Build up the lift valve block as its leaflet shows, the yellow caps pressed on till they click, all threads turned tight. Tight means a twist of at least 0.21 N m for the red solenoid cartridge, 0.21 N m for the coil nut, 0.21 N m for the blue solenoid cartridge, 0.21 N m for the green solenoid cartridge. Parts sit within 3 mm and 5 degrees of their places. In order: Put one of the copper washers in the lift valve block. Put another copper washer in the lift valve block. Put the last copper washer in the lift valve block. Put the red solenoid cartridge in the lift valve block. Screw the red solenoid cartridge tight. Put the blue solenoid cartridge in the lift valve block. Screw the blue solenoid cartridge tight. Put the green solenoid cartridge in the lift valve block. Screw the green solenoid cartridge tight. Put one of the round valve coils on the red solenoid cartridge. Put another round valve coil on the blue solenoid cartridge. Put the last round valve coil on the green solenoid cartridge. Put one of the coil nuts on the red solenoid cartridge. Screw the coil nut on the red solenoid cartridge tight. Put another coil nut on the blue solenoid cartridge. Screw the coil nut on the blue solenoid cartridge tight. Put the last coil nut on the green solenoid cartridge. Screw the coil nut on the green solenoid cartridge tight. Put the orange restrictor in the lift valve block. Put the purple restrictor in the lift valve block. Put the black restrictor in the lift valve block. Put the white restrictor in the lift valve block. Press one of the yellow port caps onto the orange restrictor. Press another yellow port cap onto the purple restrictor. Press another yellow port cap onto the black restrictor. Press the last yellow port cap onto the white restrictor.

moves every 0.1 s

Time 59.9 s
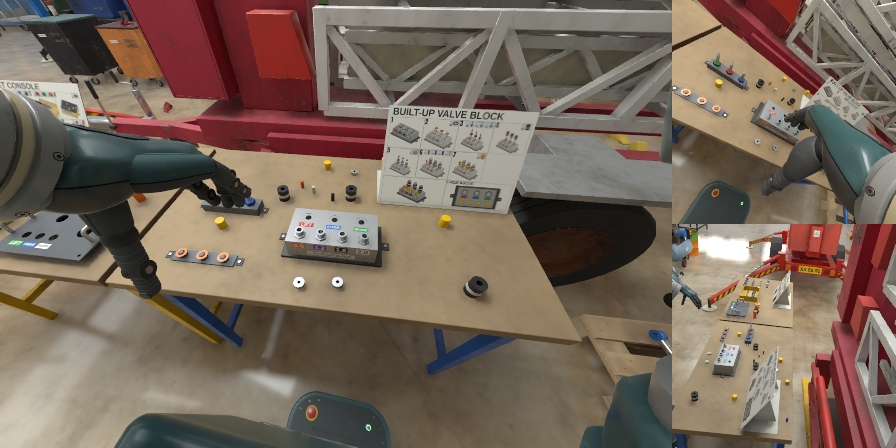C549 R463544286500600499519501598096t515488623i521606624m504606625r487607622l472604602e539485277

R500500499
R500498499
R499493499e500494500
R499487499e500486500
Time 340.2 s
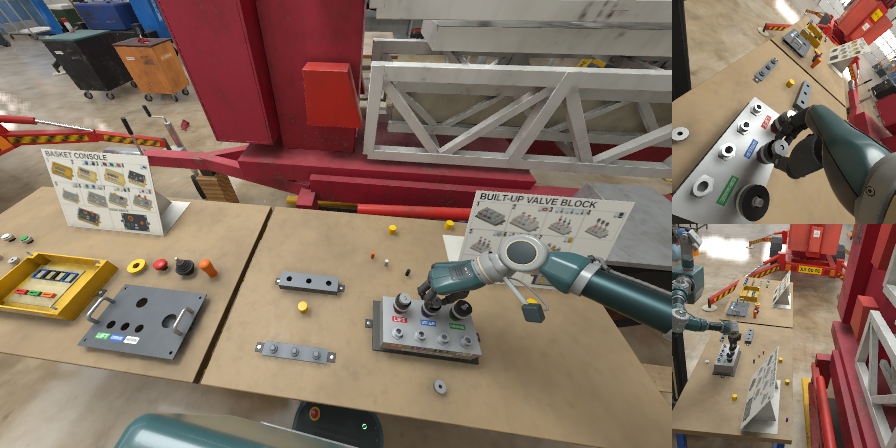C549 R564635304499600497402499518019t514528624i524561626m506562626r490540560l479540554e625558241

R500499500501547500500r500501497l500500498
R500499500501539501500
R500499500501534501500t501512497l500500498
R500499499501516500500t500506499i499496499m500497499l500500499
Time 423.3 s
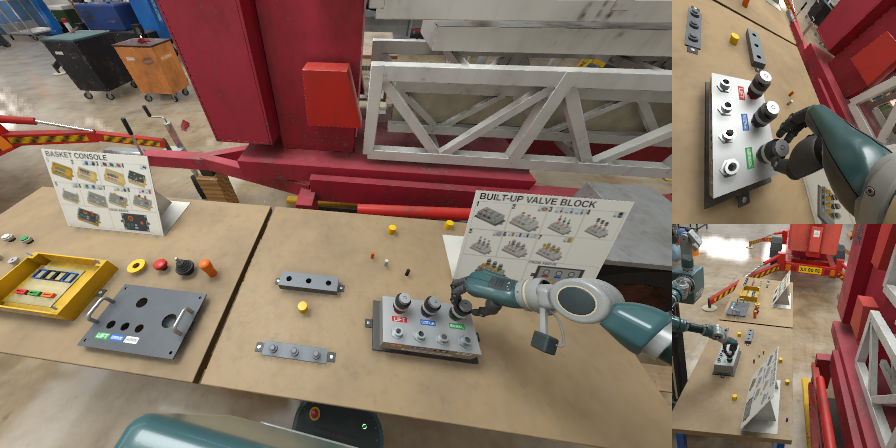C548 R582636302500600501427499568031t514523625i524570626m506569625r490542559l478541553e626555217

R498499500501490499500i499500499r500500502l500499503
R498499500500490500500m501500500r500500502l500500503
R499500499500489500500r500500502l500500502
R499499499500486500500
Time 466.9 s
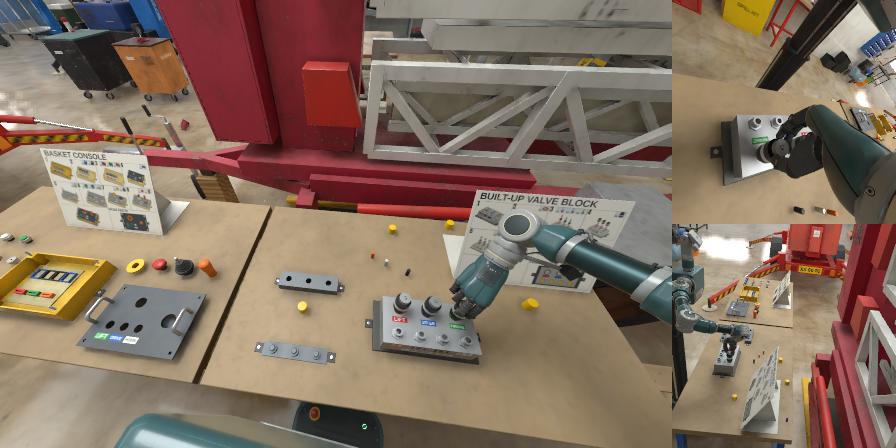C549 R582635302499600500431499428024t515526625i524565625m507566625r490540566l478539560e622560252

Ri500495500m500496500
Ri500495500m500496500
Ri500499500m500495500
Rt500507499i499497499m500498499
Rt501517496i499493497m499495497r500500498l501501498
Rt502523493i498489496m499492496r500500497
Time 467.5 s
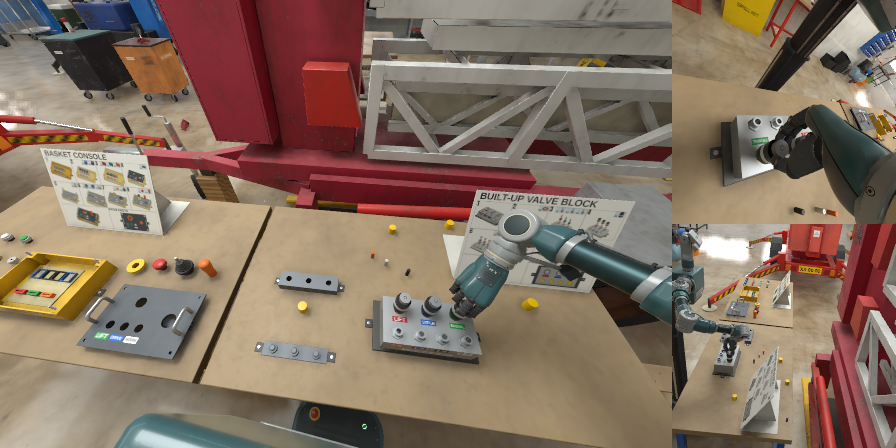C549 R582635302499600500431499428021t515527624i524561625m507563625r490540565l479539559e622560252

Rm499491496r500500497l501500497
R498499500500501499500i498488496m500490496r500500497l501500497
R498499500500507499500t502521494m500489496r500500497
R498499500500514500500t502522493r500500497l500500498
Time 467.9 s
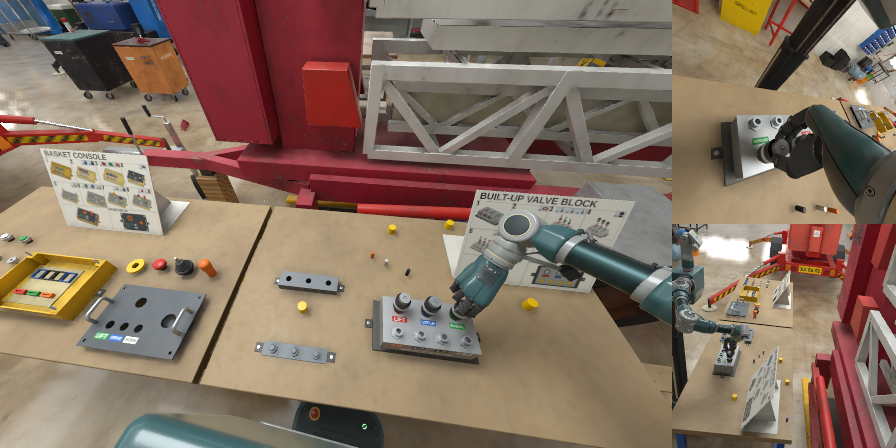C549 R582635302500600499428499431019t515528624i524561625m507563625r490540561l479540555e622560251

R499499499501518501500t502525492i498487496m499488495r500500497l500500498
R499499500501518500500t504528490i497486495m498486494l500500498
R498499500500512500500m498485493r500501497l500501498
Rt508528490l500501498
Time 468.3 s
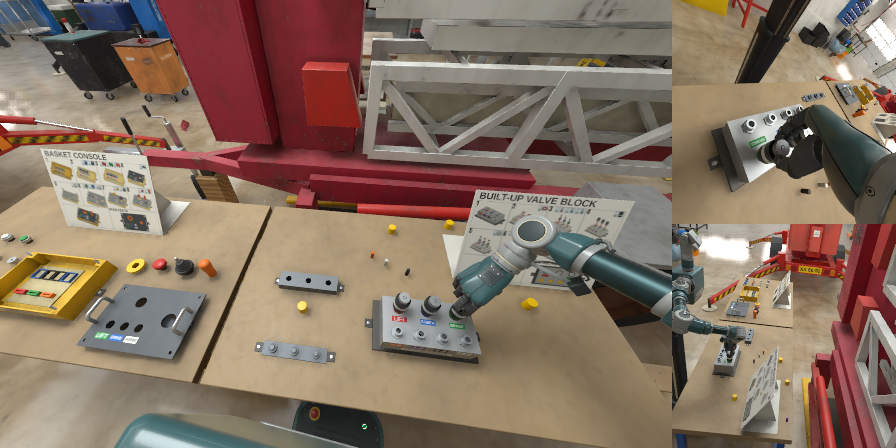C548 R582636302499600500414499449018t511528624i524559625m505562625r490540558l479540553e623560246

hold
hold
R498499500501508500500t509528489i497486494r499502499l500501499
R499499499501515500500e503496489
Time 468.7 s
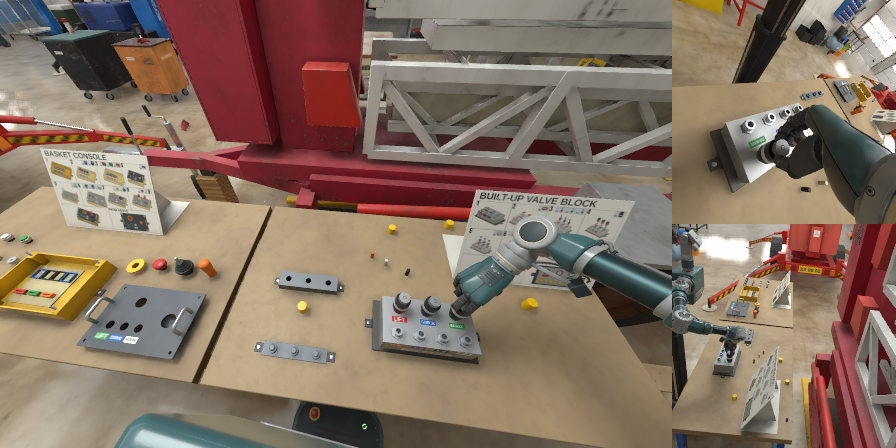C549 R582636302499600500412499453017t511529624i525560625m505562625r490542556l478541551e624560245

R499499499501511500500
hold
R498499500500501500500
Rt511528490
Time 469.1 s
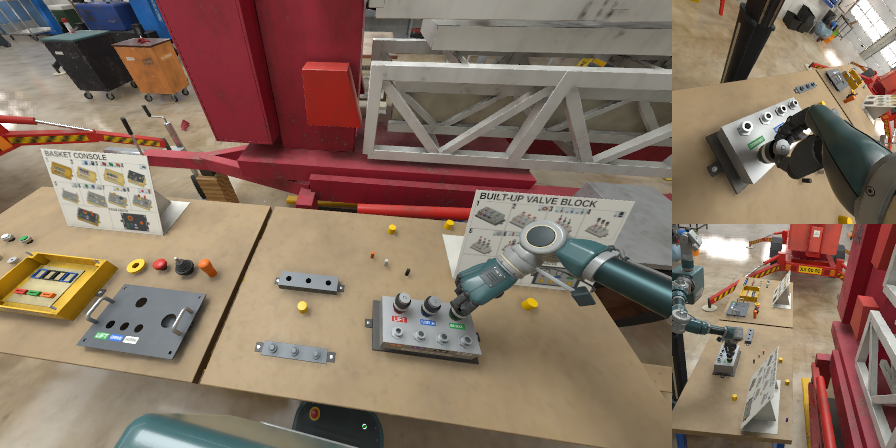C548 R582636302499600500408499461017t511529624i525559625m505562625r490543556l478542551e624559243

R498499500500502500500
R498499500500509500500
R498499499500514500500
R498499499501511500500
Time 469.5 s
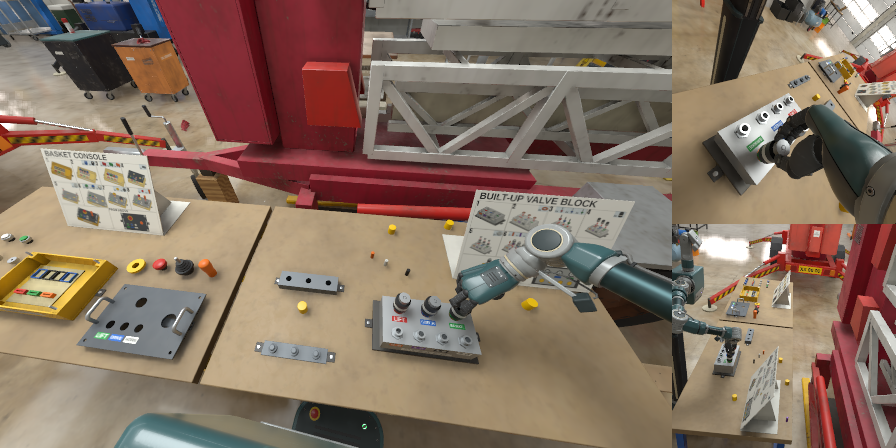C548 R582636301499600500404499473017t511529624i525558625m505562625r490543556l478542551e625558240

Rt512528489i496486494
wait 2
R498498500t507515496i498493498m501492497
Rt499500500i500499500m500499500
R498497500t500499500i500501500m500501500
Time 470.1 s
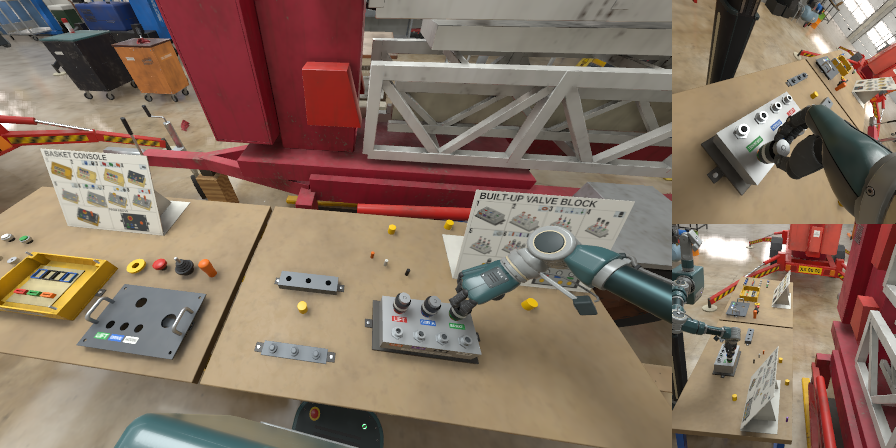C548 R582636301499600500403499475019t511528624i525559625m505563625r490543556l478542551e625558239

R499496500t500499500i500502500m499501500
R499491500t501499500m500502500
R497486501t501501500i499499500m500501500
R488484512500502500500t501500500i499498499m500499500
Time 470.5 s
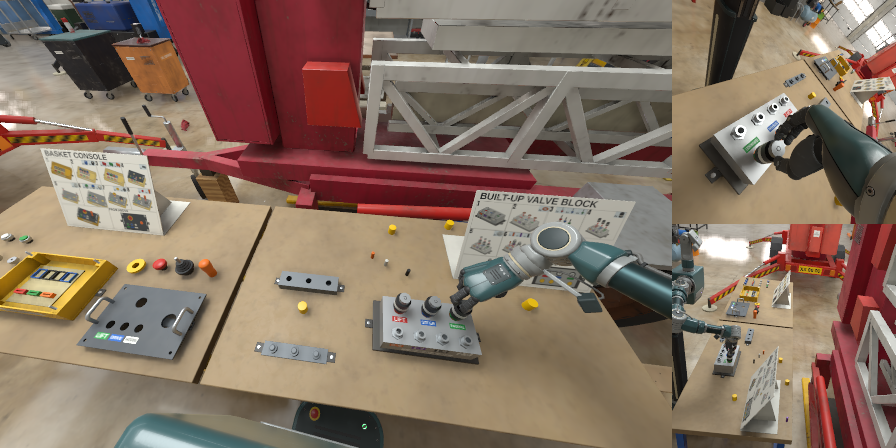C549 R582632302499600501403499475022t511526624i525561625m505565625r490543556l478542551e625558238

R477485525499504500500t501501500i499502500m500499500r500499502l500499502
R467494537499505499500t502502500i499503500m501500500r500499504l500499503
R462504543500507499500t503502500i499503500r501497505l501497504e487505543
R460511544500508500500m501501500r500499506l501499505e483507545
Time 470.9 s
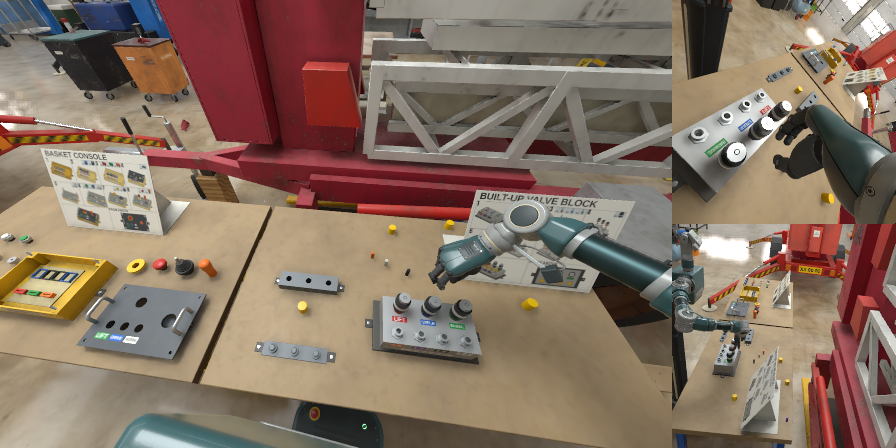C549 R570630317500600500402500483021t513528624i524563625m506564625r490541560l478540554e621559253

R461514543501509500500i500501500e480509544
R462517542501509500500r500501503l500500503e477509543
R462518543501509500500r500500502e474512541
R462519543501509500500r500500502l500500502e471516538
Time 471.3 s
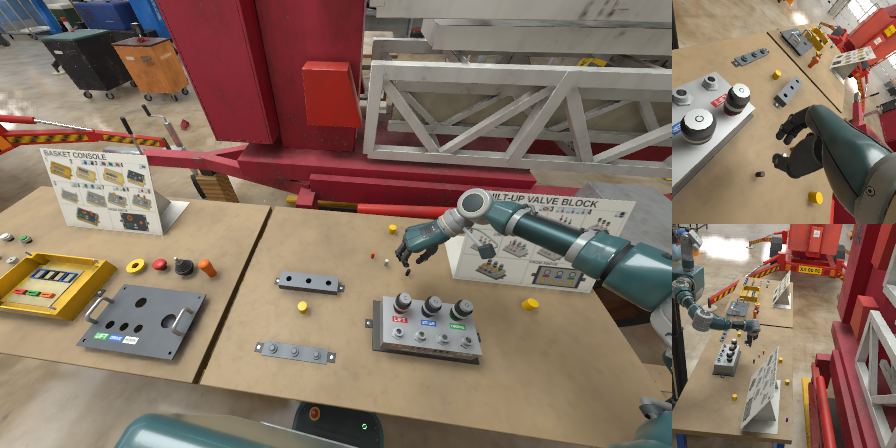C549 R554636336500600499400500496021t514528624i524564625m506565625r490541564l478539558e611562272

R463521542501509500500e468517536
R465524539501508499500l501500501e465516535
R468526536501507499500e463518532
R475527528501506500500r500499500e468518523
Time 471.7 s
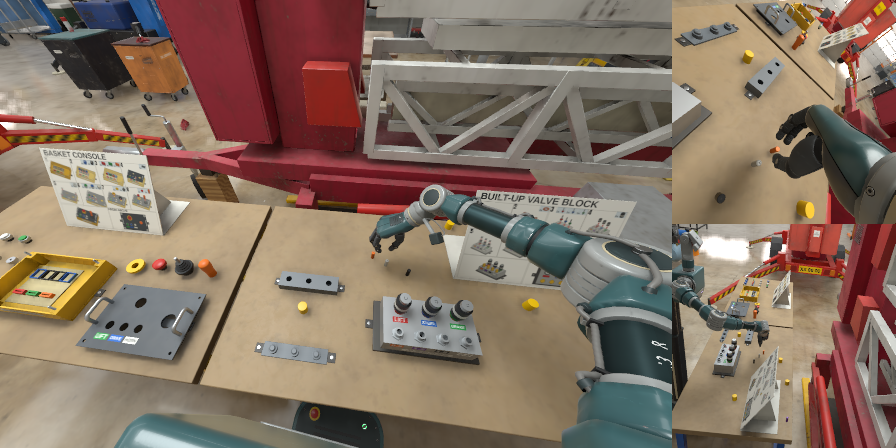C549 R539646353500600499400501507021t514528624i524564625m506565625r490541566l479539560e596569286

R483527519501504500500
R492524509
R497518502
R500510499
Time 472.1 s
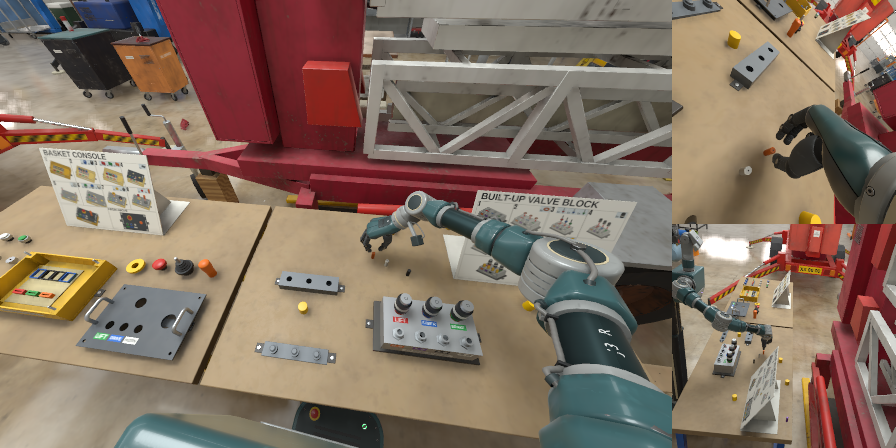C549 R535657358500600500401500511021t514528624i524564625m506565625r490540566l479539560e589576290

hold
hold
hold
R499503499
R499507500
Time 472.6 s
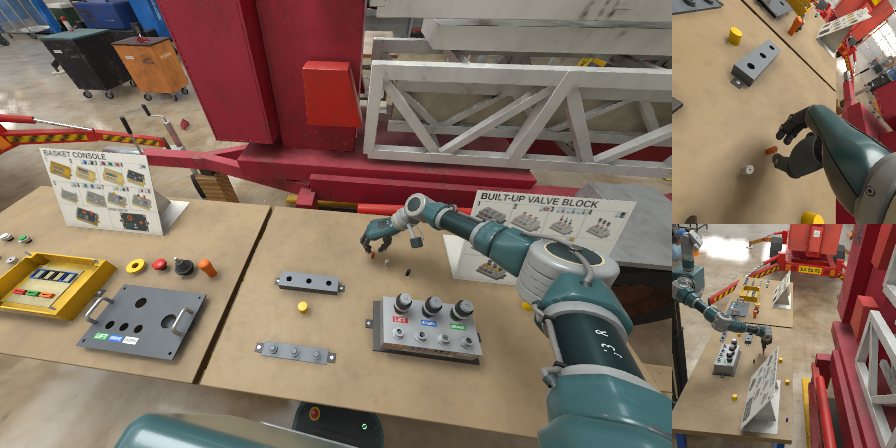C549 R535658358500600500401500511021t514528624i524564625m506565625r490540566l479539560e588577290

R499510500
R499510500
R499509499
R499506498t501502500i500498500m500497500
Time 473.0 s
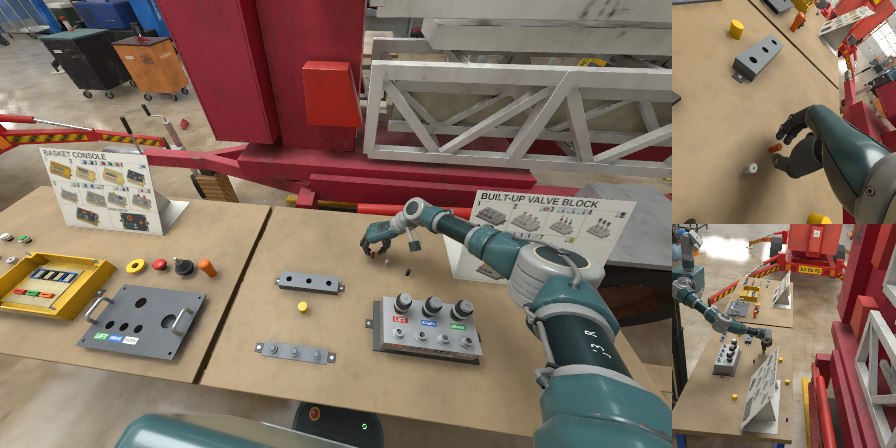C549 R535662358500600500401500511021t514528624i524564625m506565625r490540566l479539560e586580291

R499503499t501504500i500496500m500495500
R499502499500501500500m500495500
Rt500504500i500496500m500495500
R499500499500500500500t500503500i500496500m500495500
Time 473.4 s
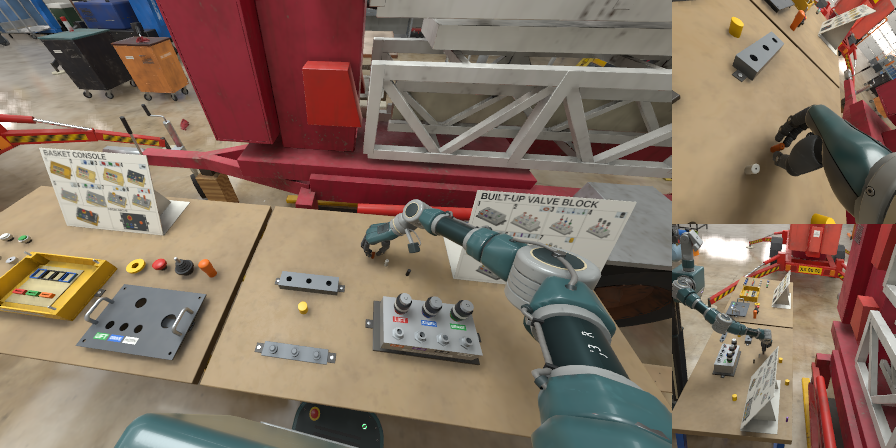C549 R535664358500600500401500512012t515532624i524560625m506559625r490540566l479539560e586581290

R499499499t500503500i500496500m500495500
Rt500503500i500496500m500495500
Rt500504500i500496500m500495500
Rt500499500i500495500m500499500
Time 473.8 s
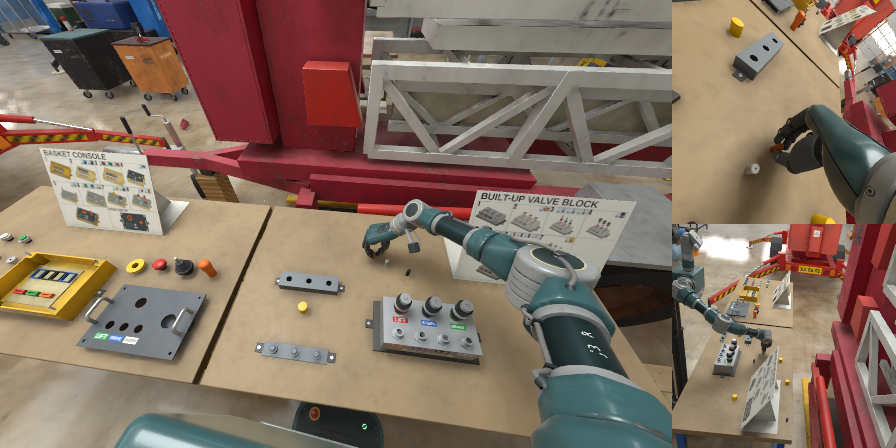C549 R535664358500600500401500511005t515535624i524556626m506554626r490540566l479539560e586581290

R499498498t500504498i499499499m500498498
R496491494t501510497i498497498m500497497r500501498l500500498
R492483487t501512496m500496497r500500497
R487477474500499500500t501508498m500497499r500500497l501500497e521481492
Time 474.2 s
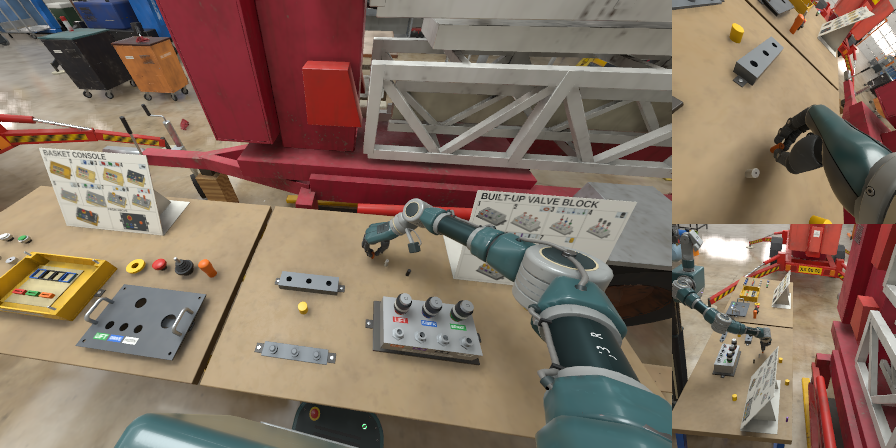C549 R533660356500600500401500511003t515536624i524556625m506553624r490540564l479539558e589578289

R483474462500498500500i499495498r500500497e525477489
R483474455t500507498i499494498r500500497l501501497e526476486
R485475452500498500500t500509497m500496498r500500497
R489476450t501510497i499494498r500500497l500500498
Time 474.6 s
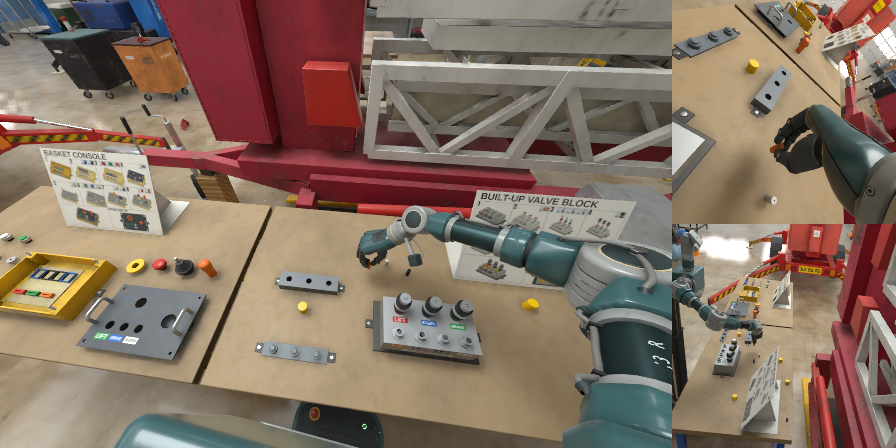C549 R527649338500600501400500509003t515536624i524556625m506553625r490540560l479540555e600568283

R494477449499498500500t501511497r500501497l500500498
R500477449499498500500i498493498m499495498l500500498e523483476
R505478450500497500500r500501498l500501498e524483472
R511480450e524485467
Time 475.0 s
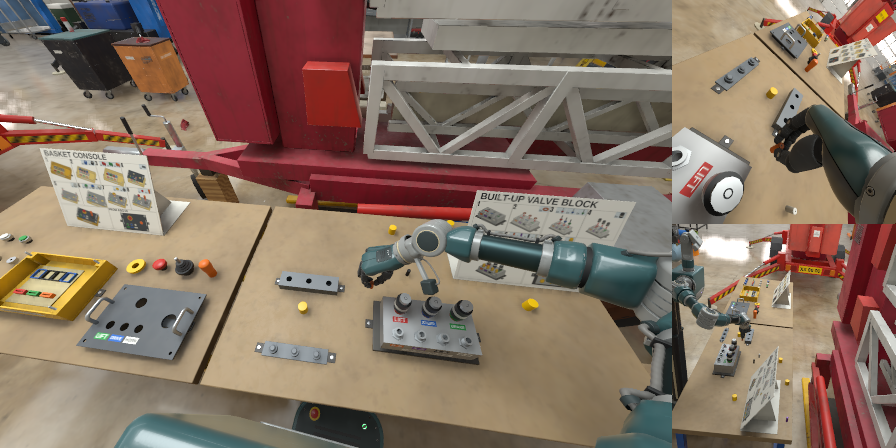C549 R527639317500600501400500506002t515537624i524556626m506552625r490541558l479540552e611560273

R516482450499498500500e526486460
R521485452499498500500i499492497r499501499l500501499
R524490456499498500500
R523499465
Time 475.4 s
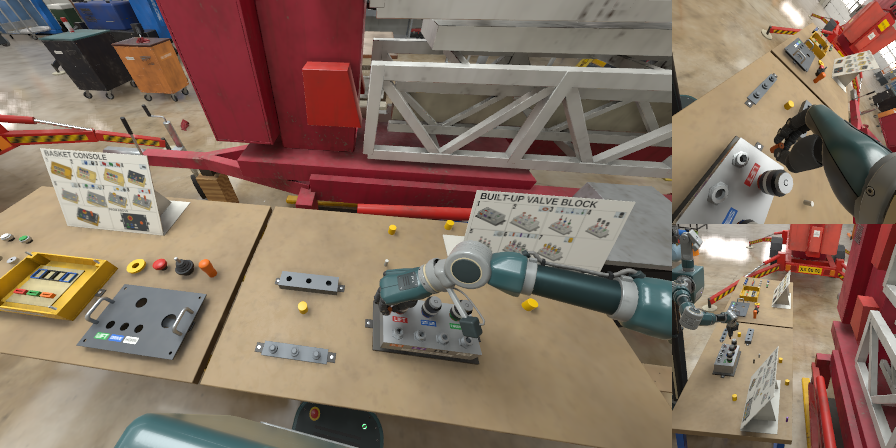C549 R536633297500600501400500503001t515538624i524556626m506551624r490542556l478541551e621555254

R519508474499499500500t501511496i498491497m500497499r500501499
R511514486t501509497m501499500
R503515495t501507498i498493498m501500501
R499509500i497492497r500501500
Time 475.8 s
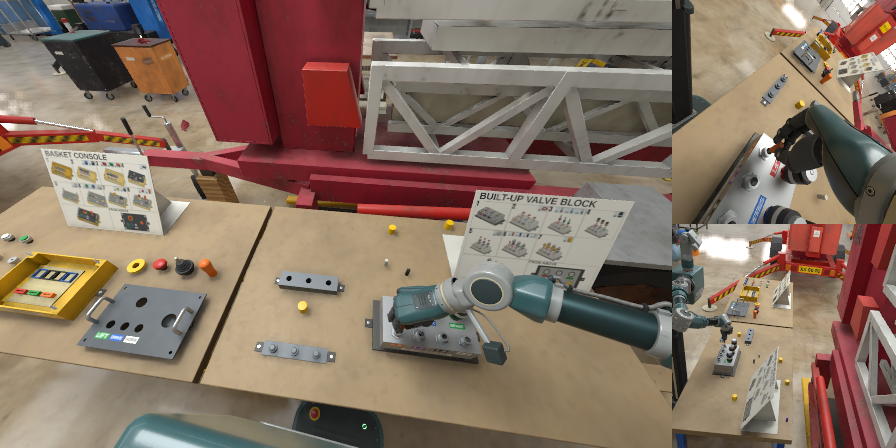C548 R542638290499600500400499503000t515538624i525556626m506550625r490543556l478542551e624557247

hold
R499500499
hold
hold
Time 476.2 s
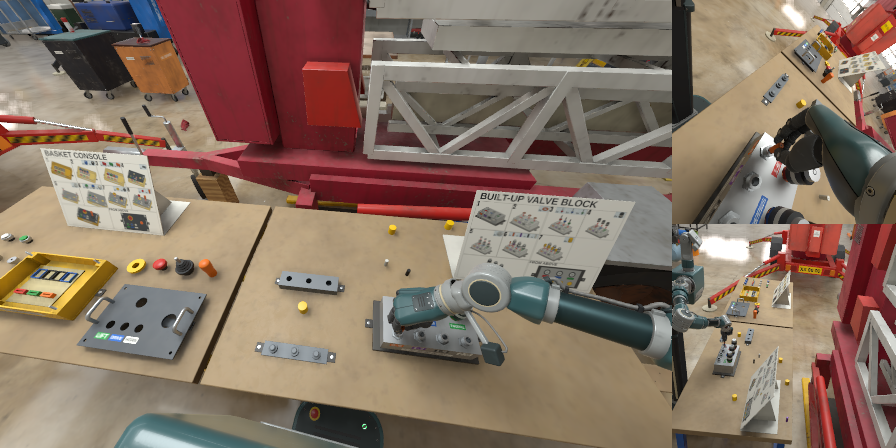C549 R542639290500600500400500502001t515537624i524556626m506550625r490543556l478542551e624558246

R499500501498500503500t501509497
R500502502496500507500i498491497
R500504501497500506500
R500505500t501509497
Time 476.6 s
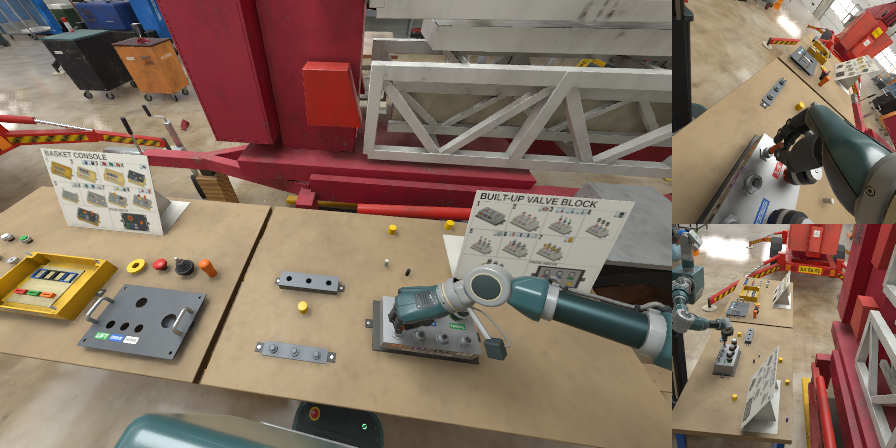C549 R542639291493600496400493503000t515538624i525556626m506550625r490543556l478542551e624559246

R499505499t501510497i497490496
R498505499
R498505499
R499506499i498491497
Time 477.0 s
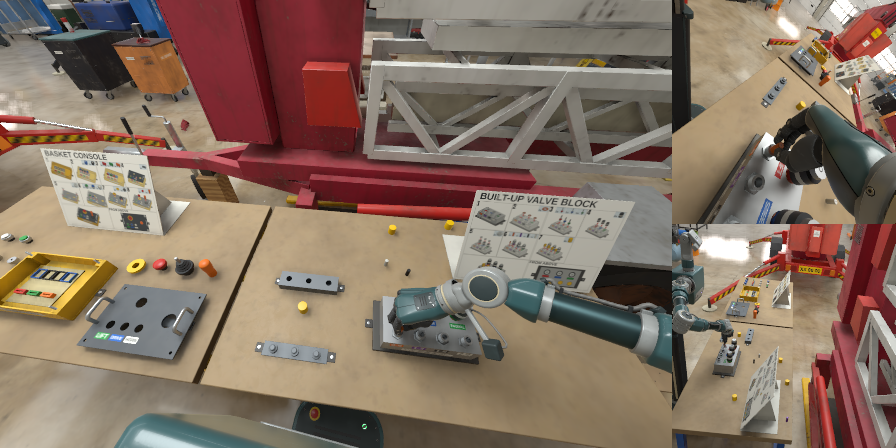C549 R542642291493600496400493503000t515538624i524556626m506550625r490543556l478542551e623560247

R499506499
R499505499t502511497i497490496
R499505500t502511496i497489495m500499499
R499505500
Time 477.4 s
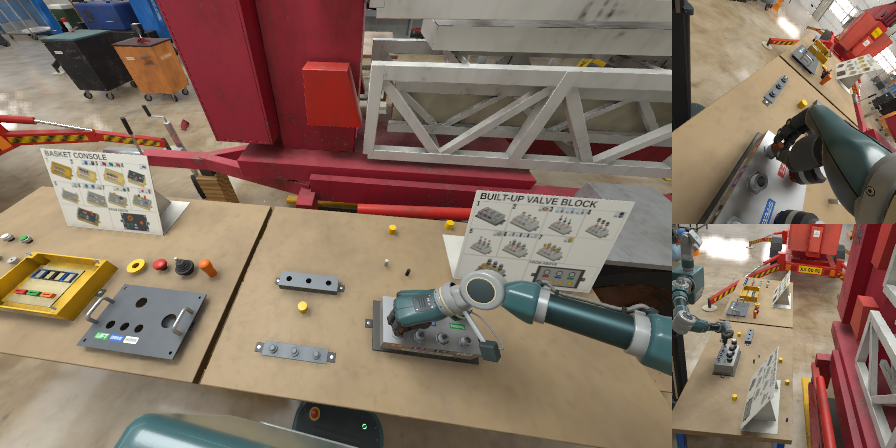C549 R542644291493600496400493503000t515538624i525556626m506550625r490543556l478542551e623561247

R498505499i497490496e499500503
Rt502510497
R499499499t501507498i497491497m500501501
Rt501508498i498491497
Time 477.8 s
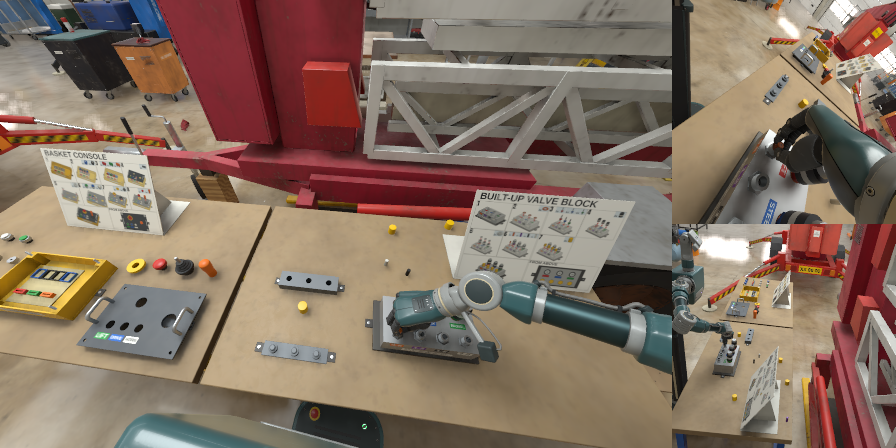C549 R542645291493600496400493503000t515538624i524556626m506550624r490543556l478542551e623561248

Ri497490496
hold
hold
Rt502509497i498491497m500501501
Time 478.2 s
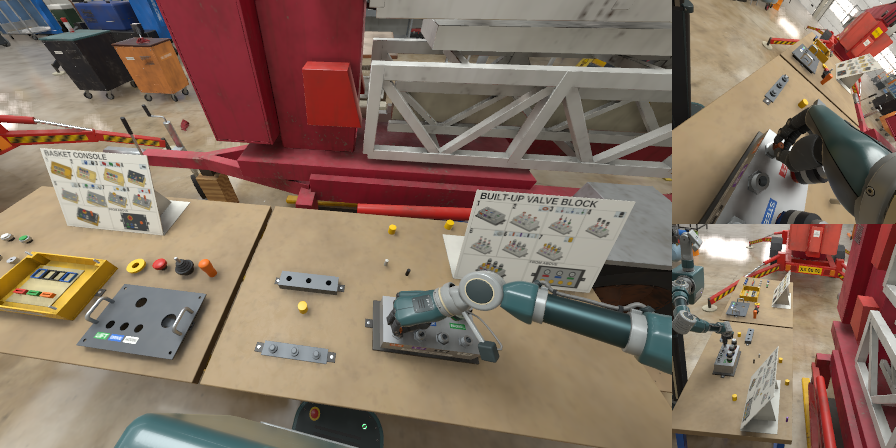C549 R542645291493600496400493503001t515538624i524556626m506550625r490543556l478542551e623561248

Rt502507497i498492497
Rt501503499i499497499m500501500
R499499499t500499500i499500500
Rt500499500i500501500
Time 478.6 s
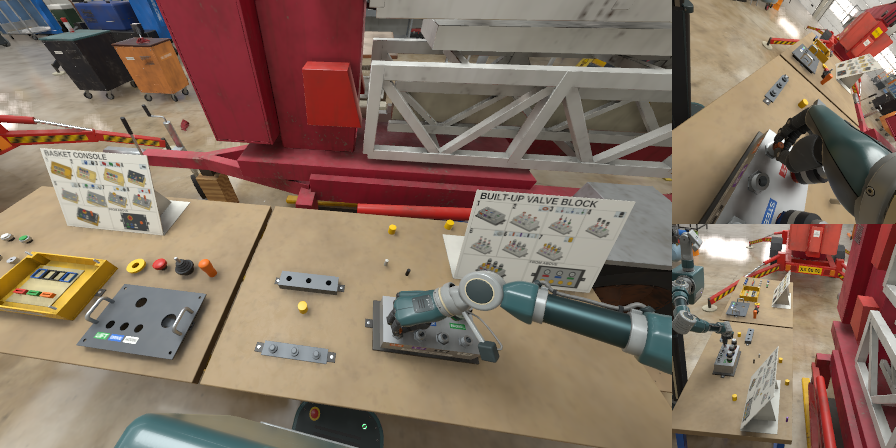C549 R542645291493600496400493503002t516537624i524558626m506550624r490543556l478542551e623561248

Rt500498500i500501499m500503500
R498498499t500497500i500501499m500504500
Rt500495500i499503499m500507500
R499498499t500492500i499508500m500515501r500499502l501498503
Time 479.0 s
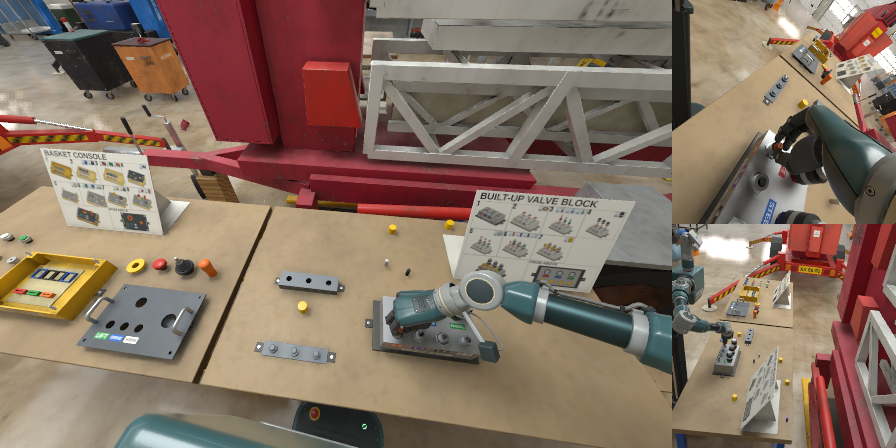C549 R542645291493600496400493503009t515534624i524560625m506554624r490543556l478542551e623560248

R499498499t500494500i500506500m500512501r500498506l501498505
R499493500t500497500i500503500m500507501r500499504l500499504
R499486500r500499506l500500502
R499480499r500499505l500500502
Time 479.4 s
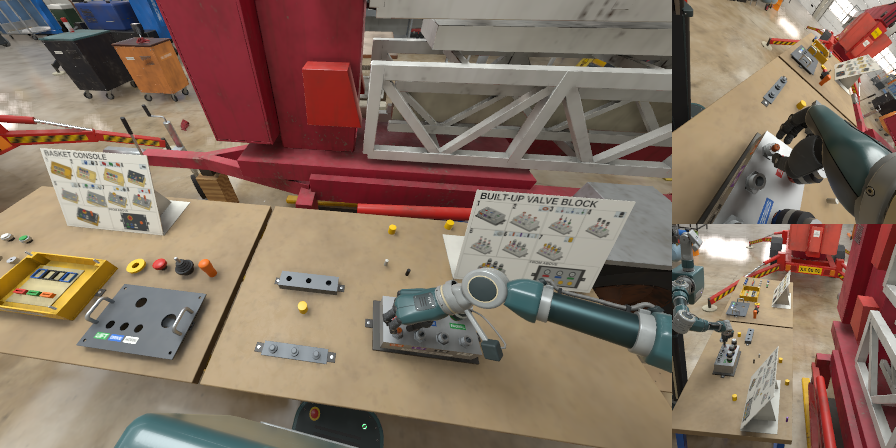C549 R542641291493600496400493503023t515528624i524566625m506566625r490541562l478540556e623559247

R498478498r500498503
R498485499r500500502l500500502
R498494499r500500501
R499499499l500500502
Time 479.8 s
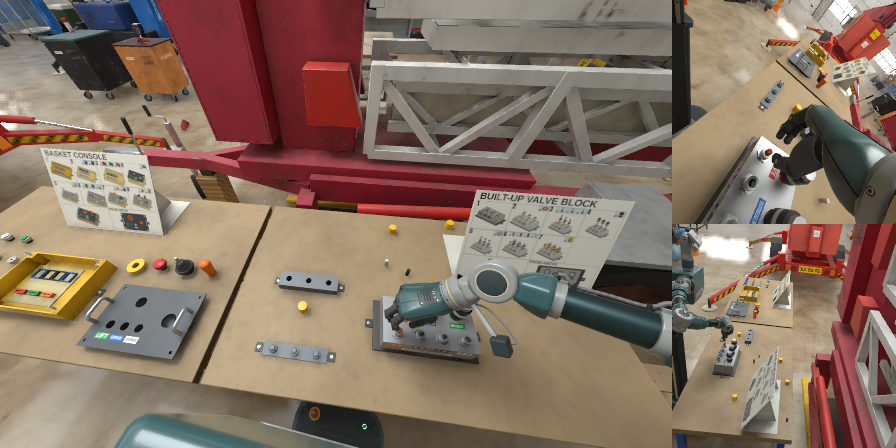C549 R542635291493600496400493503023t515528624i523566625m506566625r490540566l478540558e624557245

hold
Rl501500501
R498496499e500496499
R498488499e500488499
R498481499e500481500
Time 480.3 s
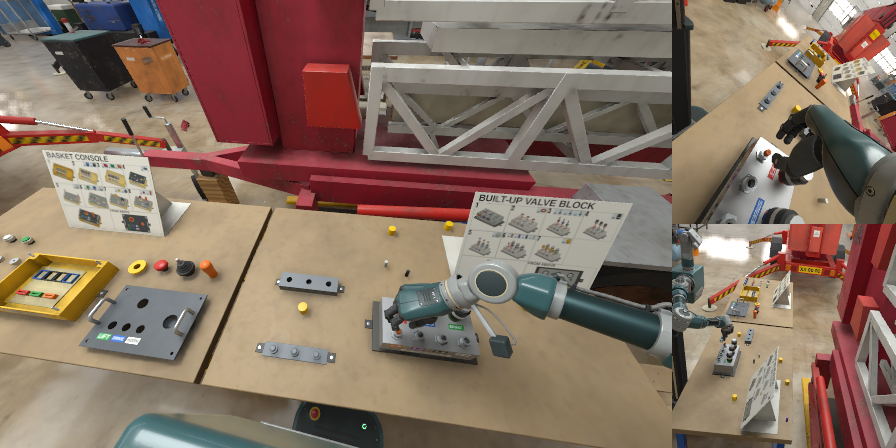C549 R542636291493600496400493503023t515528624i523566625m506566625r490540566l479540559e624558245

R499479499e500482498
R499481499e500481498
R499488499e500487499
Re500495500
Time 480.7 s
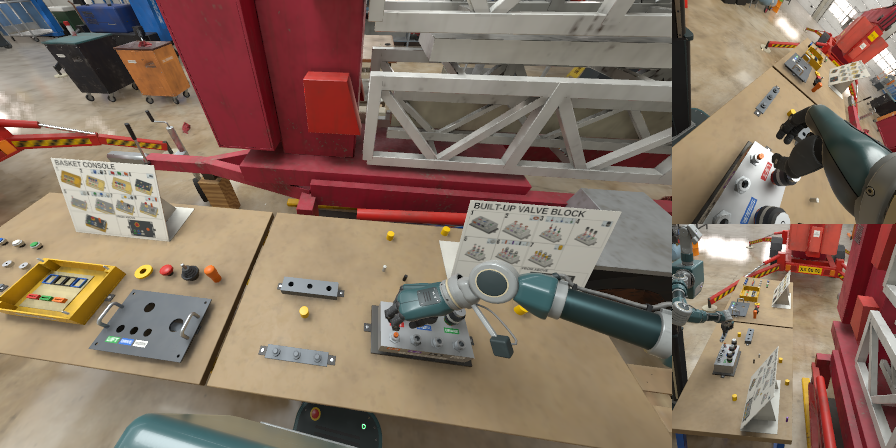C548 R542636291493600496400493503023t515528624i523566625m506566625r490540566l479540559e624558245

hold
hold
hold
hold
B500499501
